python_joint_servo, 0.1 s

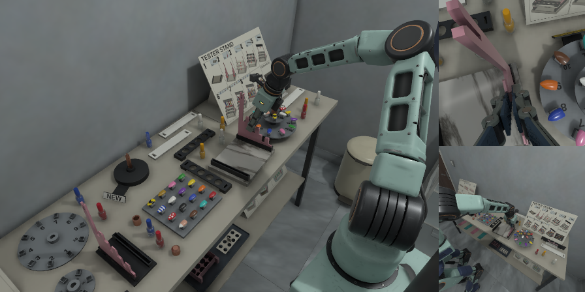R joints 71 52 58 96 -45 41 -12, 565 -254 98, 33 8 -94, 21 -98 -1, 4. Torso joints 314. Base. Camera -18 481 796, 54 -53 -65, -70 -71 0
arm.servo_j([1.233, 0.915, 1.004, 1.682, -0.782, 0.718, -0.213])
arm.gripper.move(0.004)
torso.move(0.314)
base.move(0.000, 0.000, 0.000)

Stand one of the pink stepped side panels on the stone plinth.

arm.servo_j([1.230, 0.916, 1.001, 1.683, -0.784, 0.714, -0.210])
arm.gripper.move(0.018)
